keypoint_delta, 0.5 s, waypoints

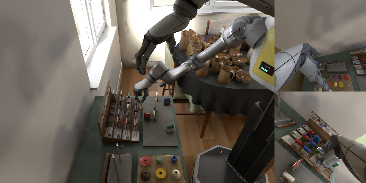R -4 753 823, -2 100 -1, -99 -3 -13, 0, tips 17 40 134, 18 60 135, 7 49 68, -12 47 60. L 53 290 489, 0 100 0, 91 0 41, 104, tips 9 10 133, 25 -112 135, 6 -113 135, -11 -113 131. Base. Camera 888, -2 64 77, 100 3 0

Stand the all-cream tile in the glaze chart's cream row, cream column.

R466548504499500498498500505t501513496i502487495m500500500r500499500 L500500500500500500500500500 B500500500
